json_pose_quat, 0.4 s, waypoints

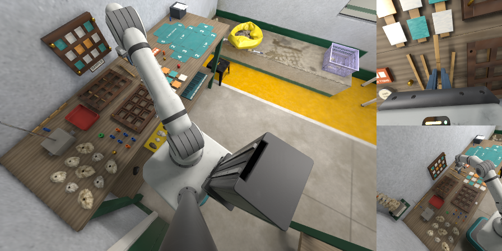R 716 -227 893, 1 1 -100, -5 100 1, 9. Base. Camera -40 103 1486, 26 -32 -91, -77 -63 0
{"arm": {"position": [0.716, -0.227, 0.893], "rotation": [0.004, -0.024, 1.000, 0.005], "gripper": 0.009}, "base": [0.000, 0.000, 0.000]}

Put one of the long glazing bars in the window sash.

{"arm": {"position": [0.658, -0.152, 0.910], "rotation": [0.008, 0.207, 0.978, 0.019], "gripper": 0.000}}
